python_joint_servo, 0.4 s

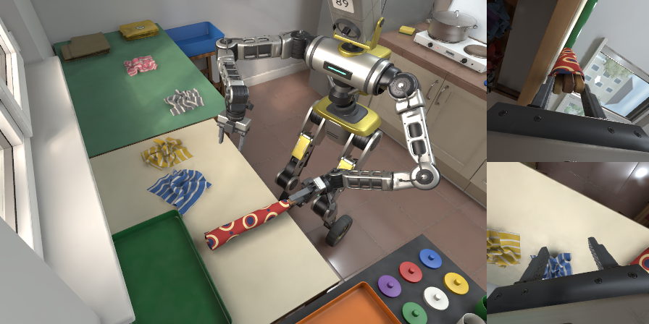R joints 89 38 -92 98 80 -85 39, 493 -158 127, 16 -4 -99, -36 93 -10, 70. L joints 34 47 -87 106 -64 -58 44, 479 135 39, 97 -25 -1, 8 27 96, 47. Torso joints 375. Base. Camera 1061 494 919, -49 -50 -72, -72 70 0
right.servo_j([1.558, 0.660, -1.602, 1.704, 1.396, -1.487, 0.676])
right.gripper.move(0.070)
left.servo_j([0.601, 0.816, -1.522, 1.857, -1.124, -1.009, 0.760])
left.gripper.move(0.047)
torso.move(0.375)
base.move(0.000, 0.000, 0.000)

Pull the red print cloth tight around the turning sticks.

right.servo_j([1.540, 0.557, -1.594, 1.588, 1.358, -1.470, 0.825])
left.servo_j([0.564, 0.731, -1.504, 1.852, -1.124, -1.046, 0.986])
left.gripper.move(0.007)
